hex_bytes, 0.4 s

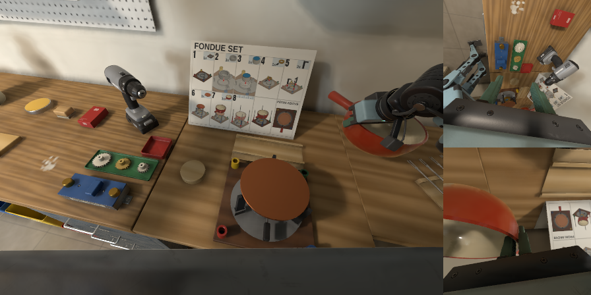R 380 348 377, 1 85 53, -100 3 -2, 7. L -506 161 251, 42 88 20, 23 -32 92, 58. Base. Camera 494, 0 77 63, 100 0 0

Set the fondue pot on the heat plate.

8649016516367BE4E1FFF800800800800800800789800800800
